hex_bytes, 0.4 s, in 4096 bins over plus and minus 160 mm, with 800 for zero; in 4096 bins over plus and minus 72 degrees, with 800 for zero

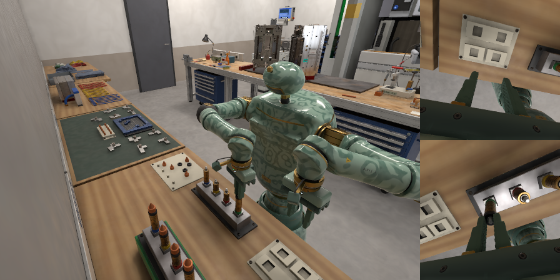R 92 551 607, 0 100 -1, -43 0 90, 13. L 235 491 438, 0 100 1, -58 -1 82, 40. Base. Camera 700, -1 48 88, 100 2 0

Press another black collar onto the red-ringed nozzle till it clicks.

84D9D55817FB8037F3A1D8047FF802800800800A22800800800
